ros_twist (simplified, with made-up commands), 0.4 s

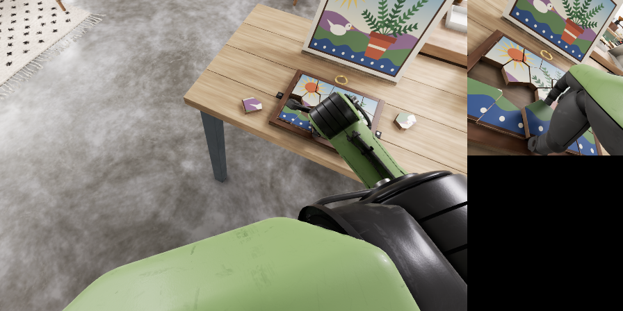R 375 -363 39, 5 -7 -100, 56 -83 9, 36, tips 15 11 125, 15 80 126, 6 45 63, -10 43 56. Base. Head -17 64. Camera 109 -19 575, 42 -13 -90, -30 -95 0

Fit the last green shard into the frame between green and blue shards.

twist: {linear: {x: -0.005, y: -0.001, z: -0.005}, angular: {x: 0.00, y: 0.00, z: 0.00}}
gripper: {position: 0.021}
thumb: {thumb_x: 0.000, thumb_y: -0.016, thumb_z: 0.001}
index: {index_x: -0.003, index_y: 0.015, index_z: 0.001}
middle: {middle_x: 0.000, middle_y: 0.000, middle_z: 0.000}
ring: {ring_x: 0.000, ring_y: 0.000, ring_z: 0.000}
cmd_vel: {linear: {x: 0.000, y: 0.000}, angular: {z: 0.000}}
head: {pan: 0.00, tilt: 0.00}
